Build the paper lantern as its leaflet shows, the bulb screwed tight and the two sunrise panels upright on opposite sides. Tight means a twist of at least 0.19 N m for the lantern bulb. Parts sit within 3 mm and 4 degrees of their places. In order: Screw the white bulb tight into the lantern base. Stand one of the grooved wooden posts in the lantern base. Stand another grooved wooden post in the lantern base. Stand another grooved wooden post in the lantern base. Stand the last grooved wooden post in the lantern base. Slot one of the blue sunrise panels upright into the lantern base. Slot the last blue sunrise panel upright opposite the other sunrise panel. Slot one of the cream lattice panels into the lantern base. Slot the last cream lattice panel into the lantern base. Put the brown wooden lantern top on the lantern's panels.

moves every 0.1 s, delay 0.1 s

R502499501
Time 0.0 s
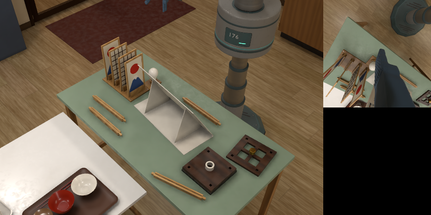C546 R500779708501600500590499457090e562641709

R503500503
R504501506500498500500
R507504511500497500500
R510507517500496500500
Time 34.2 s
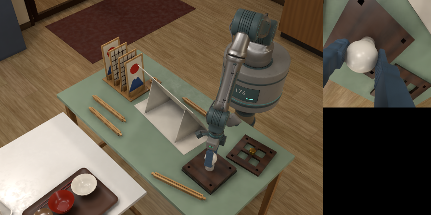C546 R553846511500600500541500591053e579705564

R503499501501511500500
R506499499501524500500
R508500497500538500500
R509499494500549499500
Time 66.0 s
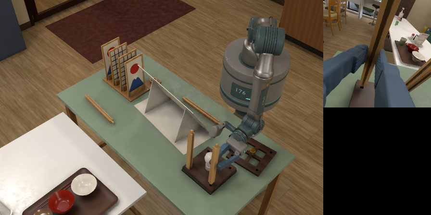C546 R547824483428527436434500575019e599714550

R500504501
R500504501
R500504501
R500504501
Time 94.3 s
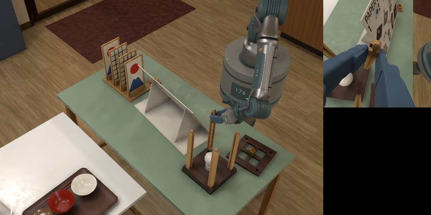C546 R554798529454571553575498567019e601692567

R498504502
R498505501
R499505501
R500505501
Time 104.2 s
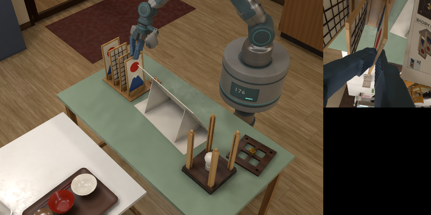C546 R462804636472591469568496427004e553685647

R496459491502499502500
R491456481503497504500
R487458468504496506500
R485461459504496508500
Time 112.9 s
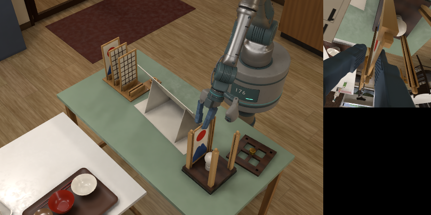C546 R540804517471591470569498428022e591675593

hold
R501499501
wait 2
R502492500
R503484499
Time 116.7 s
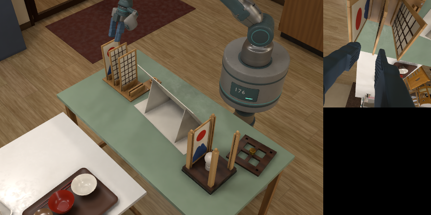C546 R436794661472591471566497425033e541698658

R492506522
R497507512499500502500
R499504504
hold
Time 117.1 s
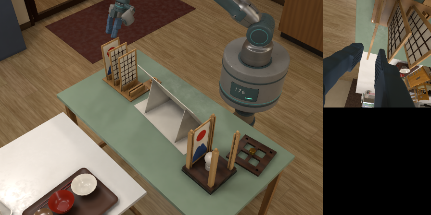C546 R432797671470589467568496427028e537706665

hold
hold
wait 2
R503498500
hold
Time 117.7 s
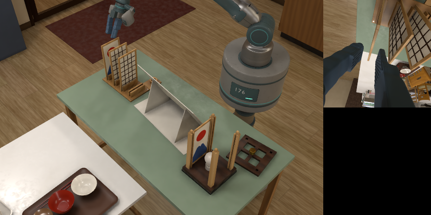C546 R431798671469589467568496426028e537706665

hold
hold
R500503498
R498507496
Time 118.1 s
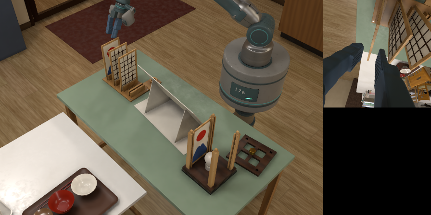C546 R431798671469589467568496426028e537706665

R497514497
R498518499500500500495
R499518501
R499513502500500501488
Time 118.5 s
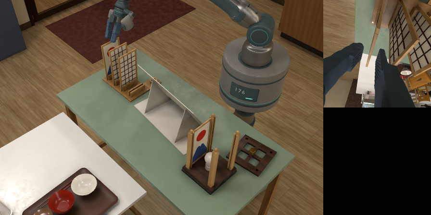C546 R430804670470589467568496426028e535709665

R499508504
R498504505500500500500
R498501504
hold
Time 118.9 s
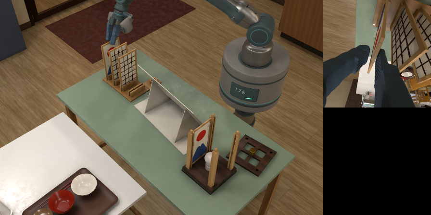C546 R429808671469589467568496427016e533713666

hold
R502498500500500500484
hold
hold
hold
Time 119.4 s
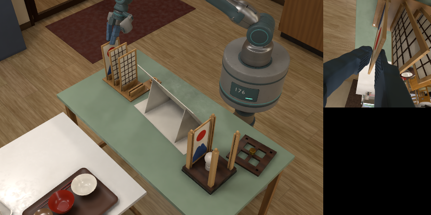C546 R429808671470590467568496427005e532714666

hold
hold
R502492501
R502484501
R502473500
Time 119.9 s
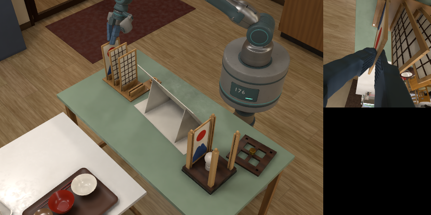C546 R429808671470590467568496427004e533713666

R502465499501500501500
R501457492504499502500
R501454484508499503500
R502453473512498505500
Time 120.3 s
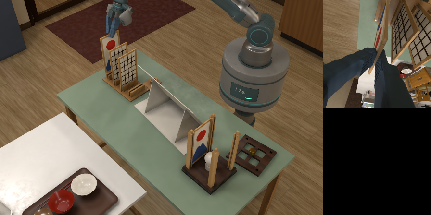C546 R428794670469590469568498427004e536707664

R504454465515497507500
R506454461515496509500
R509454461515496509500
R513455463513495509500
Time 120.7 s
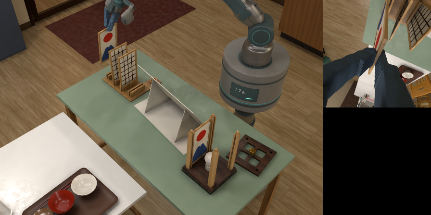C546 R429775657461591486570520431004e546691650

R516456463512495509500
R520459461509495508500
R524462459507495506500
R527467457505496504500
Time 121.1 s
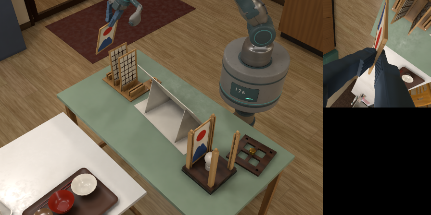C546 R435757640449586499570541442004e561678639

R529472455503497503500
R532478453
R534483453499499500500
R536487453498499499500
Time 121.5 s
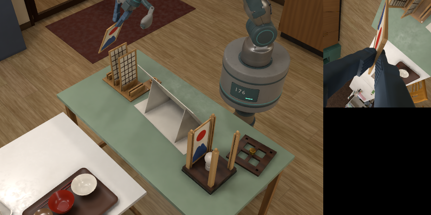C546 R447745620445583502570548448004e575670632

R538489453497499498500
R540491453496500497500
R540493454496501497500
R541495454496501497500
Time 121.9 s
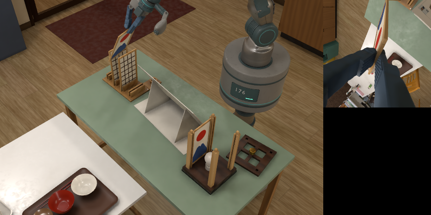C546 R462741600446584499571545446004e586666629

R542495454495501497500
R543495455494501496500
R543495456494501496500
R542495456495501496500
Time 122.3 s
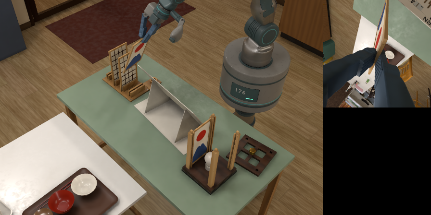C546 R479739580449586495572539442004e595664627

R542495455494501496500
R543495454494501496500
R543494455493500497500
R543494455493500497500
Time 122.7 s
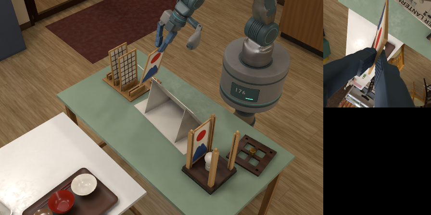C546 R496737561453588489572531438004e601663625

R543493455493501496500
R543493455493501496500
R544493456493501496500
R544493456493500496500
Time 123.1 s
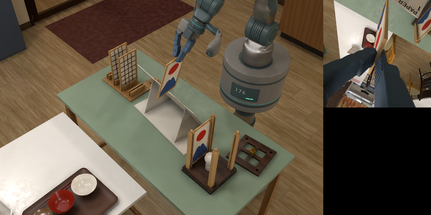C546 R514735541456588482572522434004e604663624

R545493456493500495500
R545494457494501495500
R545495457494501495500
R545496457494501495500
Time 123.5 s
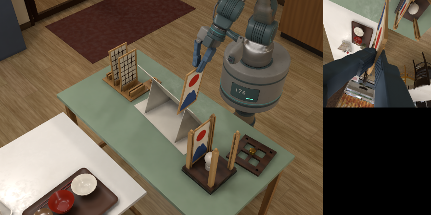C546 R535732520461588474571511431004e607664619

R544497458495501495500
R543500459496501495500
R541503462496501495500
R534506468497501495500
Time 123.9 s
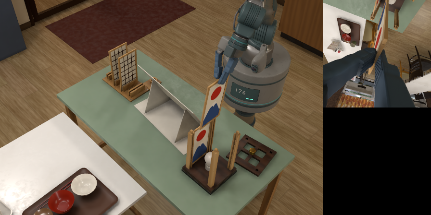C546 R551731504465589470570504429004e607665612

R526508476498501496500
R516510485
R508509493498500499500
R503505499
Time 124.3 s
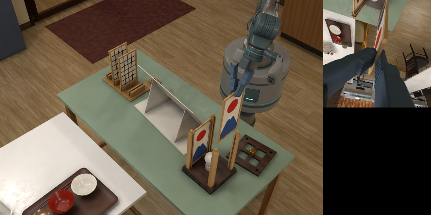C546 R562735493469590469569499428004e608667605

hold
hold
hold
hold
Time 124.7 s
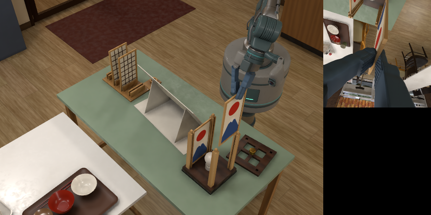C546 R563737492470589467569497428004e608667605

hold
R499499502
R498499502
hold
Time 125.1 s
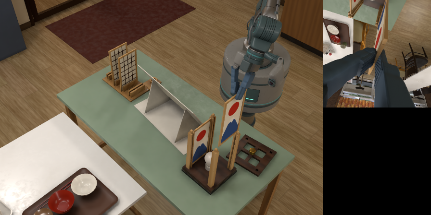C546 R563737492470590467569497428004e608667605

hold
hold
R500500502
R500502502
R499504502
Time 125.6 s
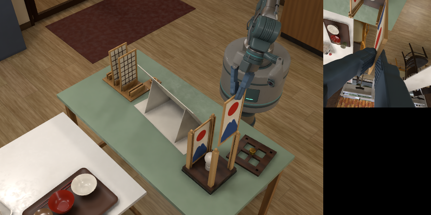C546 R562737492470589467569497428004e608667605

R499505502
R500505502
R500504502
R500503502
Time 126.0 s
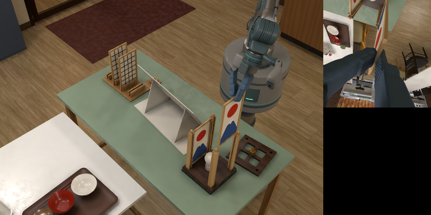C546 R562740493470590467569497428004e608667605

R500503502
R500504501
R500504501
R500504501
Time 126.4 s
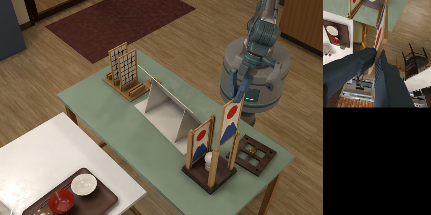C546 R562742493470590467569497428004e607667605

R500504502
R500504502
R500503501
hold
